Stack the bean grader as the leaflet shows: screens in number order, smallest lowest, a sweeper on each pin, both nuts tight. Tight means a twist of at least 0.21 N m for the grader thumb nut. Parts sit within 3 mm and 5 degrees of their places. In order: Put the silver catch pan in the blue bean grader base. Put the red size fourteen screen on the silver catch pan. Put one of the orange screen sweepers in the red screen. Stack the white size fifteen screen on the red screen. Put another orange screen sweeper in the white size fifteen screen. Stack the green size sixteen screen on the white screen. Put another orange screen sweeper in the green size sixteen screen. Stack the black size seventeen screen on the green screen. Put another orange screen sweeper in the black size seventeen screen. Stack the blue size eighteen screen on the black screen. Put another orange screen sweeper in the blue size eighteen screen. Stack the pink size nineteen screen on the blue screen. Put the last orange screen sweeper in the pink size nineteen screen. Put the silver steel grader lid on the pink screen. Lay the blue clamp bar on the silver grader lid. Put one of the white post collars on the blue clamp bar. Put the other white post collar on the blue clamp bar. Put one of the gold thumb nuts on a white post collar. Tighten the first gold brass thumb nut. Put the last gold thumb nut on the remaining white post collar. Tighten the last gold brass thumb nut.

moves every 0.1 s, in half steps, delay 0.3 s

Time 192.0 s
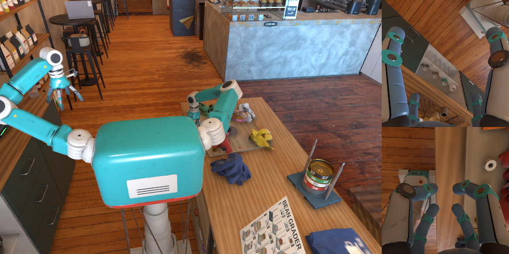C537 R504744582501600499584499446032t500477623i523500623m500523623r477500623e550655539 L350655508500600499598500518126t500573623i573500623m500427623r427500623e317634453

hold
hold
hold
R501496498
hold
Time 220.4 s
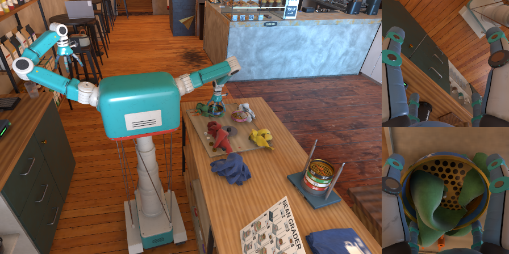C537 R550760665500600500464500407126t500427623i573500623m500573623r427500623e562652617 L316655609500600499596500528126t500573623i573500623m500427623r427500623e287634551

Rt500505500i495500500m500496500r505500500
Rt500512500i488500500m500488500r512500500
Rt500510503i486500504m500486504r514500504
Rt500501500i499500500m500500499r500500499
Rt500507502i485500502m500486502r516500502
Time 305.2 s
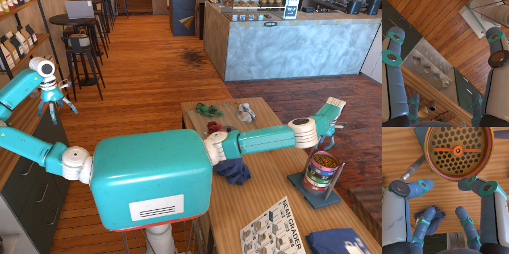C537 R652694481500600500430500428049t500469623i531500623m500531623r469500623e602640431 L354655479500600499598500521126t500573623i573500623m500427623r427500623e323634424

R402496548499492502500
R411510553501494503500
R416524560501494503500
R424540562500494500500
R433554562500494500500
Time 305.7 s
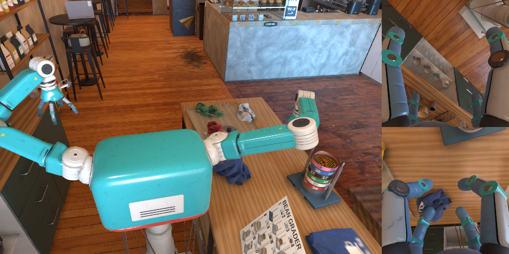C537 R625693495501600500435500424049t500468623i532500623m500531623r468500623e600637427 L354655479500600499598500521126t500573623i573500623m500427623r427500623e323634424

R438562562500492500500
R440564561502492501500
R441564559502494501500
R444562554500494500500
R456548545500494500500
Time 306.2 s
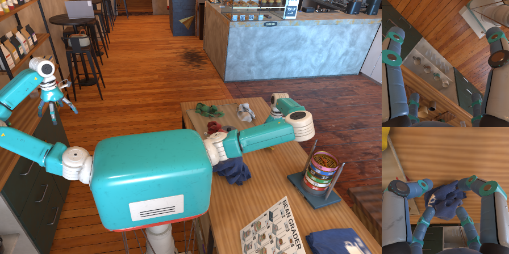C537 R605707513501600500440500420049t500468623i532500623m500531623r468500623e602638440 L354655479500600499598500521126t500573623i573500623m500427623r427500623e323634424

R471532530
R486514513
R496502503
hold
hold
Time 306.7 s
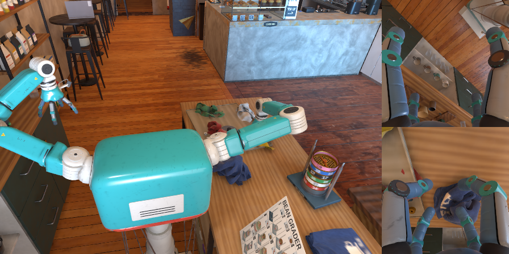C537 R593721525500600500444500417049t500468623i532500623m500531623r468500623e603643457 L354655479500600499598500521126t500573623i573500623m500427623r427500623e323634424

hold
B507500501
B520500503
R497500505 B532500505
B543500509
B552501512
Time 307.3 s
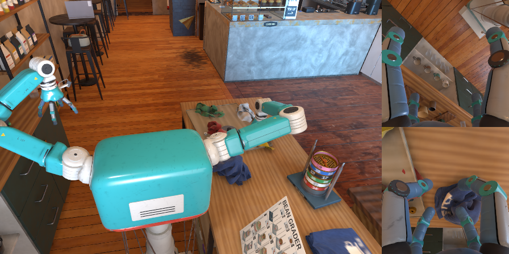C537 R593720525500600500444500417049t500468623i532500623m500531623r468500623e602643459 L354654479500600500598500521126t500573623i573500623m500427623r427500623e322634425

B557501512
B557501510
B554502508
B546502506
B535502501
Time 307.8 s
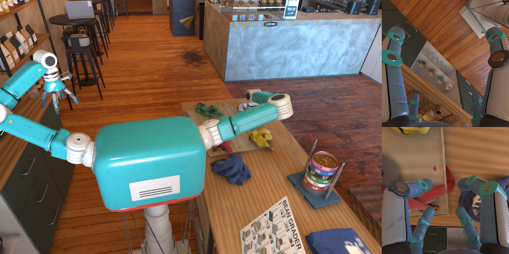C537 R585721554500600500446500416049t500468623i532500623m500531623r468500623e596643486 L347655502500600499597500524126t500573623i573500623m500427623r427500623e317634446

B522503497
hold
hold
hold
hold
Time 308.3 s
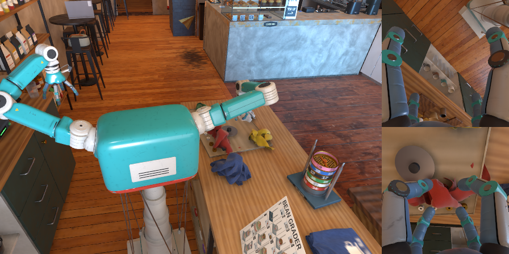C537 R576721579500600500449500414049t500468623i532500623m500531623r468500623e589643511 L340655520501600499596500527126t500573623i573500623m500427623r427500623e312634462

hold
hold
hold
hold
hold
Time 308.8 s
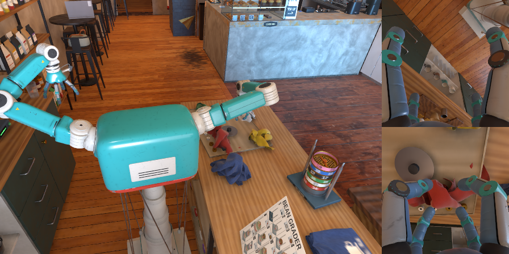C537 R577721578500600500448500415049t500468623i532500623m500531623r468500623e590643511 L341655521500600499597500526126t500573623i573500623m500427623r427500623e311634464

hold
R497508510 B500500500
R491520520
R485536537
R482548551
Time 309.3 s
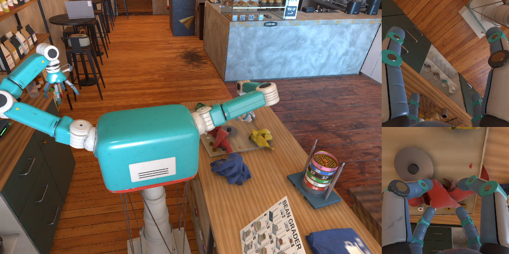C537 R577721578500600500448500415049t500468623i532500623m500531623r468500623e590643510 L341655521500600499597500526126t500573623i573500623m500427623r427500623e312634464

R479556557
R476558558
R471556550
R467552541
R471540525
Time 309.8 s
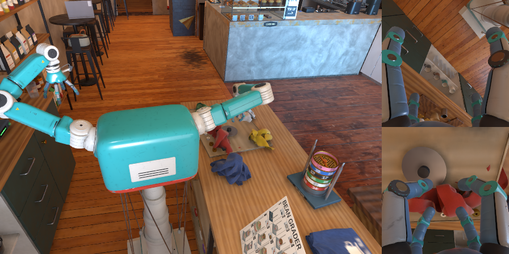C537 R573732589500600500448500415049t500468623i532500623m500531623r468500623e587650524 L341655521500600499597500526126t500573623i573500623m500427623r427500623e312634464

R478524511
R489510503
hold
hold
hold
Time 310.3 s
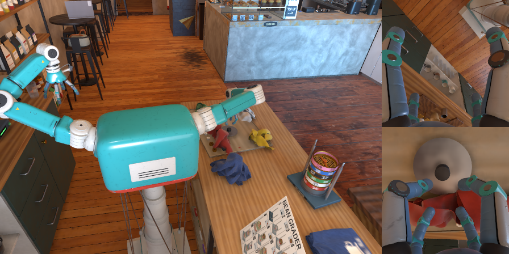C537 R566745599500600500448500415049t500468623i532500623m500531623r468500623e582659536 L341655521500600499597500526126t500573623i573500623m500427623r427500623e312634464

R510514503
R520536506
R520556506
R515566506500498500500
R508554502
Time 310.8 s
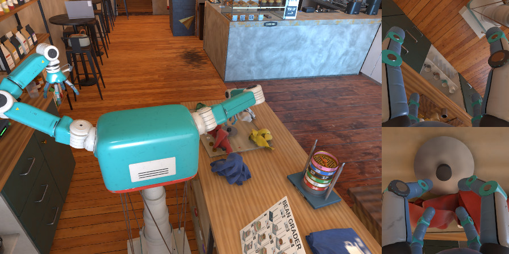C537 R566747599500600500448500415049t500468623i532500623m500531623r468500623e581660537 L341655521500600499597500526126t500573623i573500623m500427623r427500623e312634464

R503532499
R501512498
hold
hold
Rt500504500i496500500m500496500r503500500
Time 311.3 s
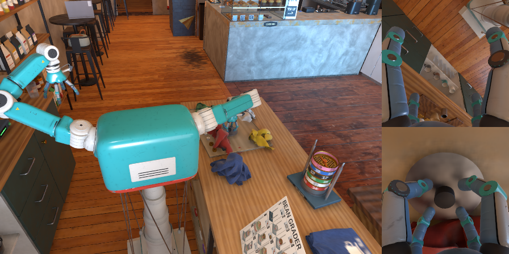C537 R569761600500600500448500414049t500468623i532500623m500531623r468500623e579668541 L341655521500600499597500526126t500573623i573500623m500427623r427500623e312634464

Rt500512500i489500500m500488500r511500500
Ri489500500r511500500
Rt500510500i489500500m500490500r511500500
Rt500508497i488500496m500488496r511500496
Rt500518490i475500486m500475485r525500486
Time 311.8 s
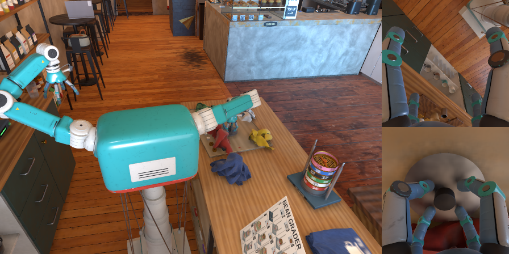C537 R569762600500600500449500414041t500473623i528500623m500528623r471500623e579668541 L341655521500600499597500526126t500573623i573500623m500427623r427500623e312634464

R501496498t500521487i472500481m500470480r529500481
R501480498t500519489i475500484m500472482r527500483
R502458496t500519488i474500483r528500482
R506432489502500501500t500520488i473500483m500471481r529500482
R512414477t500522486i471500480m500469478r531500479
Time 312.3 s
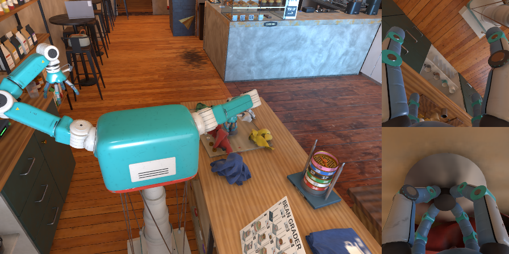C537 R570762600500600500449500414023t500482622i517500622m500519622r481500622e579668541 L341655521500600499597500526126t500573623i573500623m500427623r427500623e312634464

R522412459500498500500t500524484i468500476m500465474r534500475
R527418444t500527481i465500472m500462469r537500471
R530426439499496502500t500528479i464500469m500461467r538500468
R531432442i464500470
R524446454500498500500t500528480
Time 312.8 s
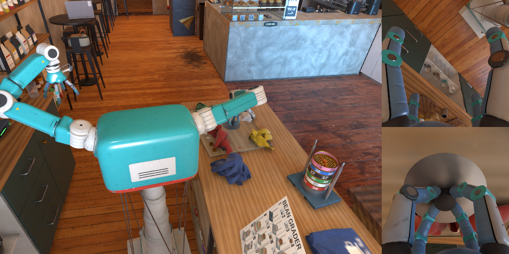C537 R572744595500600501449501414023t500482622i517500621m500519622r481500622e584657532 L341655521500600499597500526126t500573623i573500623m500427623r427500623e312634464

R513464471500498500500
R506482485
hold
hold
hold
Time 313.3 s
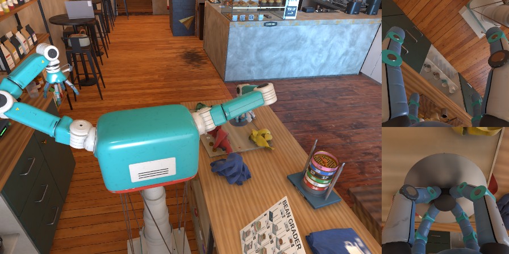C537 R579729582500600501451501413022t500483621i517500621m500518622r481500622e589646516 L341655521500600499597500526126t500573623i573500623m500427623r427500623e312634464

hold
B499500500
B491500499
R501496498 B478500496
B464500495
B453500495
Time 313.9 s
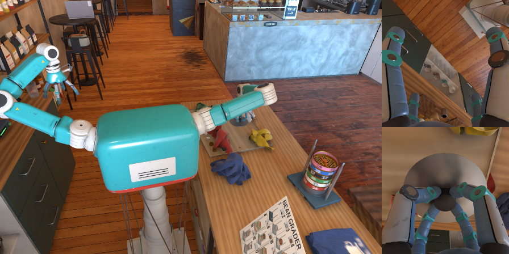C537 R579728581500600500451500413022t500483621i517500621m500518622r481500622e589646515 L341655521500600499597500526126t500573623i573500623m500427623r427500623e312634464

B447499493
B447499491
B453500489
B463499490
B476499494
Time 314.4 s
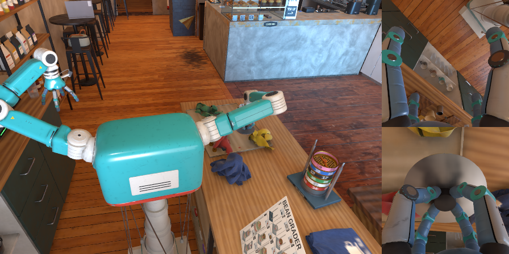C537 R586728558500600500450500414022t500483621i517500621m500518622r481500622e595646492 L347654502500600499597500524126t500573623i573500623m500427623r427500623e316634446

hold
hold
hold
hold
hold
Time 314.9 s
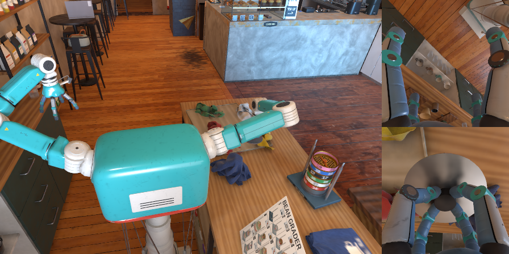C537 R593728539500600501448501415022t500483621i517500621m500518622r481500622e600646473 L352654487500600500598500522126t500573623i573500623m500427623r427500623e320634433

hold
hold
R510488489 B500500500
R525476470i464500471m499461466
R543460448500498500500
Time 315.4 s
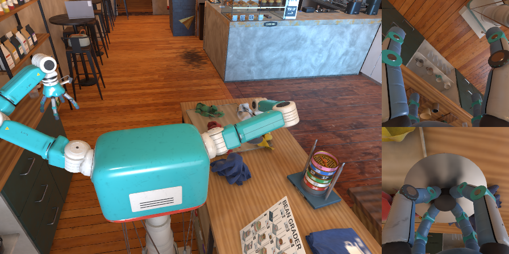C537 R593728539500600501447500415022t500483621i517500621m500518622r481500622e600646473 L352654488500600499598500521126t500573623i573500623m500427623r427500623e320634433

R557452435
R561448433500498500500
R562446431500496500500
R562446429
R564446430498498499500e490482438
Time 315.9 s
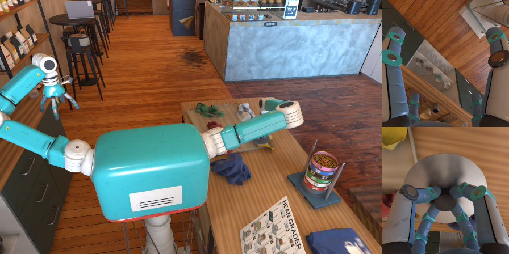C537 R601721530500600500448500414022t500483621i517500621m500518622r481500622e600640462 L352655489500600499598500521126t500573623i573500623m500427623r427500623e320634433

R564450430498498499500
R566452431499498502500
R570456431499498502500
R572460432500496500500
R575464431
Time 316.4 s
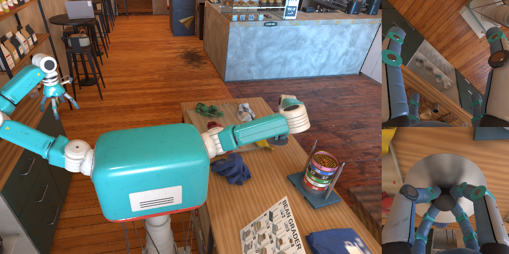C537 R619707510500600500451500413022t500483621i517500621m500518622r481500622e597634444 L352655489500600499598500521126t500573623i573500623m500427623r427500623e320634433

R577466432500498500500e496504478
R577470432500498500500i465501472m499461466r538501468e501510485
R577470432500496500500e504510493
R576470434e505510503
R570472440499498497500e509512509
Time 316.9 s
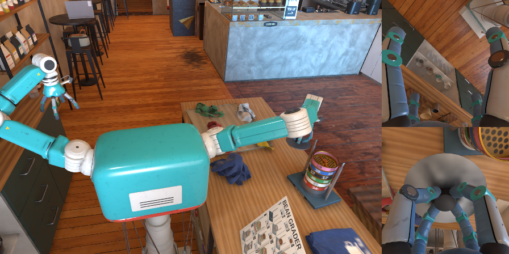C537 R639696491499600500453500412022t500483621i517500621m500518622r481500621e595632435 L352655489500600499598500521126t500573623i573500623m500427623r427500623e320634433

R553480456499498497500e508510511
R535490469
R515496485
R505496496
hold
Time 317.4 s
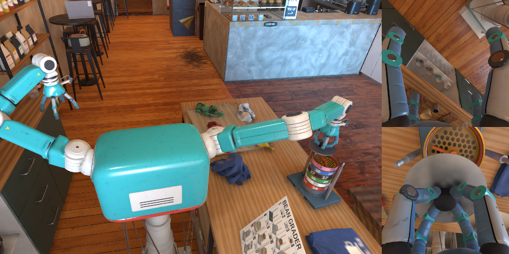C537 R658690474500600500455500411022t500483621i517500621m500518622r481500621e596635436 L352655489500600499598500521126t500573623i573500623m500427623r427500623e320634433

hold
hold
hold
hold
R500498500
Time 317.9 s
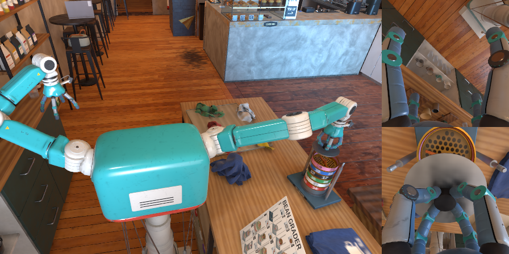C537 R660689472500600500455500411022t500483621i517500621m500518622r481500621e597635436 L352655489500600499598500521126t500573623i573500623m500427623r427500623e320634433

hold
hold
hold
R513510505
R529526509
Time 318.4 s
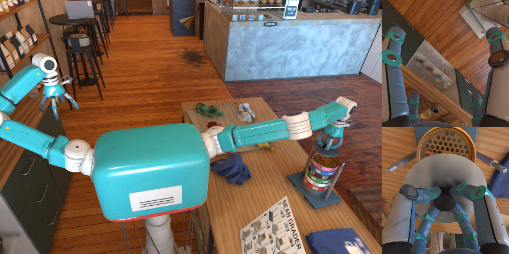C537 R660690472500600500455500411022t500483621i517500621m500518622r481500621e597635436 L352655489500600499598500521126t500573623i573500623m500427623r427500623e320634433

R535552512
R533570511502500501500i465501473m499461466r538501468
R520560506
R506540501
R499524497
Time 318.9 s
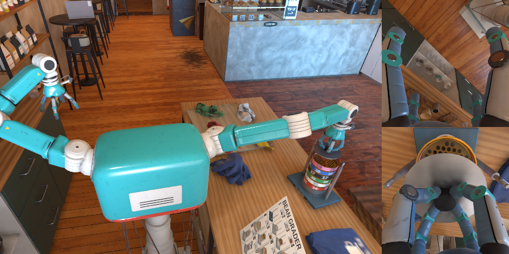C537 R665696474500600500455500411022t500483621i517500621m500518622r481500621e600639442 L352655489500600499598500521126t500573623i573500623m500427623r427500623e320634433

R499514497
R501512498
R500510500
R500504500
hold
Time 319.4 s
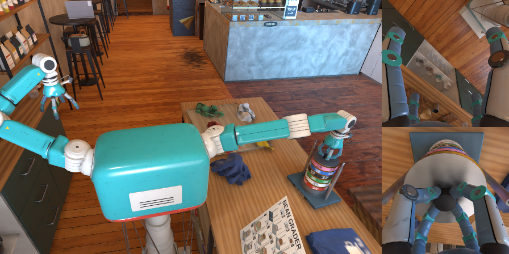C537 R667708474500600500455500411022t500483621i517500621m500518622r481500621e602644446 L352655489500600499598500521126t500573623i573500623m500427623r427500623e320634433

hold
R500504500t500522486i472501481m499468476r531501478
Rt500508496i489500495m500487494r512500494
R500502500t500499500i501500500m500501500r499500500
R500498500t500498500i502500500m500502500r498500500
R500480500t500497500i503500500m500502500r498500500
R497458501t500497500i503500500m500503500r497500500
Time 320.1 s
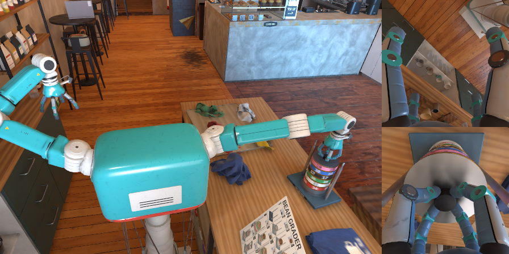C537 R667709474500600500455501411024t500482622i518500621m500519622r480500622e602644447 L352655489501600499598500521126t500573623i573500623m500427623r427500623e320634433

R482436509t500487501i513500501m500513501r488500501
R462428521t500482501i519500501m500519501r482500501
R437454537t500485501e484472462
R417486551t500491500e483476459
R408498558i505500500e483476468
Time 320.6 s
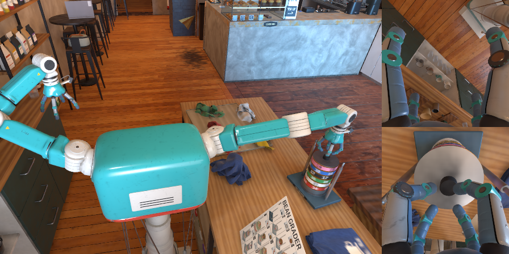C537 R665699476500600500455500411042t500472623i527500622m500528623r472500622e600641445 L352655489500600499598500521126t500573623i573500623m500427623r427500623e320634433

R407500557499502502500e488482480
R407506557
R408512558
R412520560
R415526562500502500500
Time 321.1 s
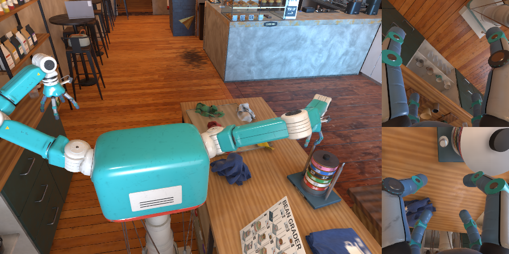C537 R641696491500600500454500411067t500459623i540500623m500540623r460500623e596634436 L352655489500600499598500521126t500573623i573500623m500427623r427500623e320634433

R417530562
R420534562
R420538562e515518544
R421538560
R422538563
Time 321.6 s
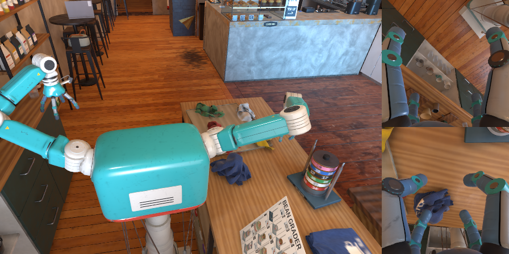C537 R618703508500600500454500411067t500459623i540500623m500540623r460500623e596632440 L352655489500600499598500521126t500573623i573500623m500427623r427500623e320634433

R422540563500502500500
R420542562
R421542560
R423542561
R423544559
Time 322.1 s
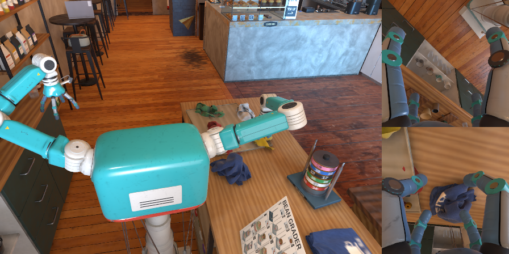C537 R596715526500600500453500412067t500459623i540500623m500540623r460500623e599637456 L352655489500600499598500521126t500573623i573500623m500427623r427500623e320634433

R423544561
R423544561500502500500
R424544562
R426544563503502499500
R430544565
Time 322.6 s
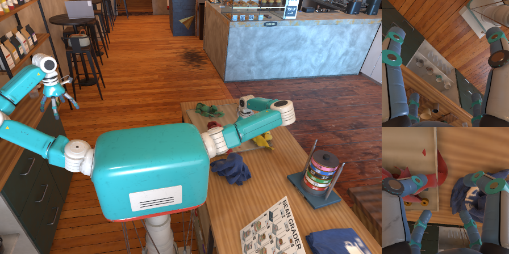C537 R574728543500600499453499412068t500459623i540500623m500540623r460500623e599648478 L352655489500600499598500521126t500573623i573500623m500427623r427500623e320634433

R432546568e450544582
R436546570
R441544568
R457534552
R472522532
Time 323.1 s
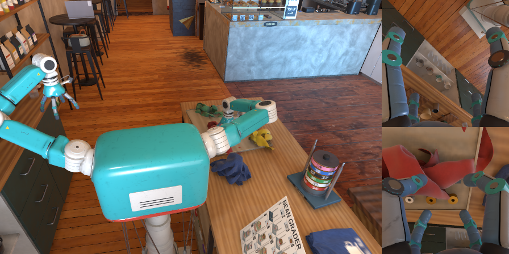C537 R554741562500600500451500413068t500459623i540500623m500540623r460500623e589662501 L352655489500600499598500521126t500573623i573500623m500427623r427500623e320634433

R487508516
R496500503500502500500
hold
R501498498
R503500499
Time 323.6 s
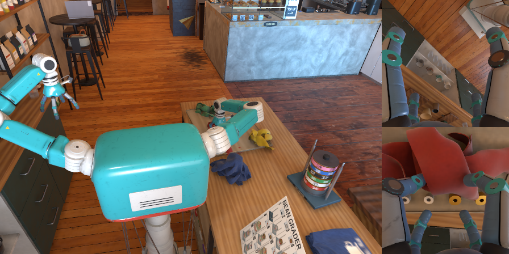C537 R546748573500600500451500413068t500459623i540500623m500540623r460500623e578670513 L352655489500600499598500521126t500573623i573500623m500427623r427500623e320634433

R510516503502498501500
R517534507
R519554508
R514564507
R508552502
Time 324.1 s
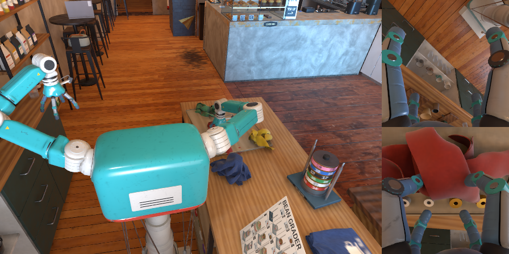C537 R547751573500600500451500413068t500459623i540500623m500540623r460500623e578671513 L352655489500600499598500521126t500573623i573500623m500427623r427500623e320634433

R503530499
R500512500
hold
R501498498
hold
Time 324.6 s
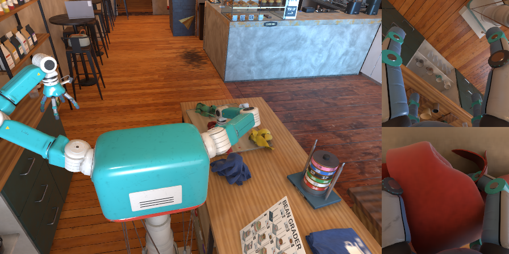C537 R550764574500600500451500413068t500459623i540500623m500540623r460500623e575679514 L352655489500600499598500521126t500573623i573500623m500427623r427500623e320634433

hold
hold
Rt500508500i492500500m500492500r508500500
Rt500512500i488500500m500488500r512500500
Rt500512500i488500500m500488500r512500500
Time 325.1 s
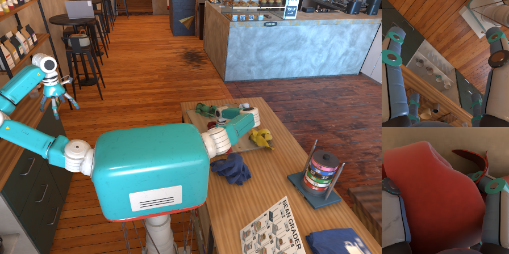C537 R550764574500600501452500413068t500459623i540500623m500540623r460500623e575679514 L352655489500600499598500521126t500573623i573500623m500427623r427500623e320634433

Rt500510500i489500500m500489500r511500500
Rt500508498i488500497m500488497r512500497
Rt500519491i474500487m500473486r527500486
Rt500529483i462500474m500461473r539500473
Rt500529482i461500473m500461472r539500472
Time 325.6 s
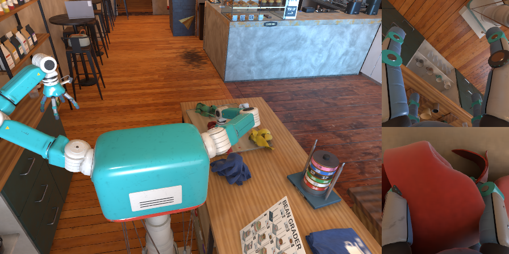C537 R550764574500600501452500413041t500473623i527500623m500528623r472500623e575679514 L352655489500600499598500521126t500573623i573500623m500427623r427500623e320634433

R498484499i461500472r539500471
R501466498m500461471r540500471
R505442491
R508420477
R515412458498498499500
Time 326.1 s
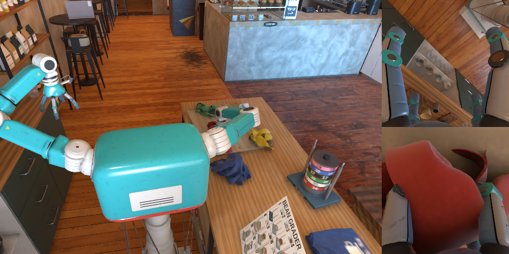C537 R549763574500600501452500413035t500476621i525500622m500525622r475500622e575679514 L352655489500600499598500521126t500573623i573500623m500427623r427500623e320634433

R525420436
R534428427
R545434429
R555436434
R564436443
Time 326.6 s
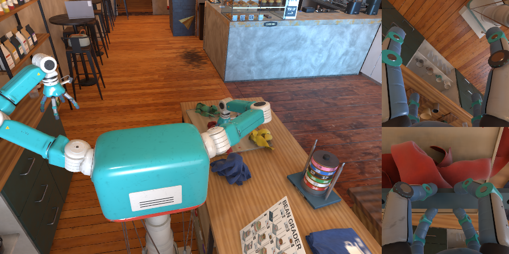C537 R554743564500600500452500412035t500476621i525500622m500525622r475500622e585666506 L352655489500600499598500521126t500573623i573500623m500427623r427500623e320634433

R568436448499498502500
R570436449
R571438447
R571440447
R573442448
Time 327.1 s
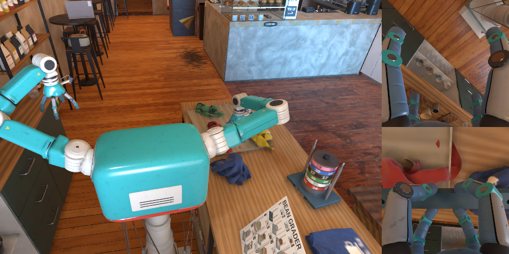C537 R570726547500600500453500412035t500476621i525500622m500525622r475500622e597652486 L352655489500600499598500521126t500573623i573500623m500427623r427500623e320634433

R574446446
R575450444
R576452443500498500500e498478431
R576452443
R577452444
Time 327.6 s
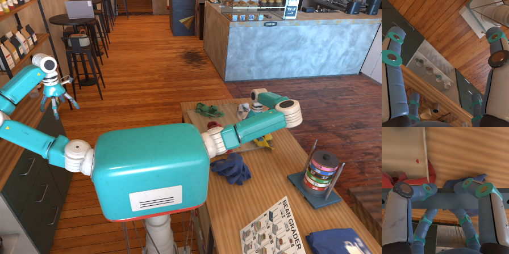C537 R590710533500600500453500412035t500476621i525500622m500525622r475500622e600641465 L352655489500600499598500521126t500573623i573500623m500427623r427500623e320634433

R578454442
R577458444
R578460442
R579462440
R579464440500498500500e495500470
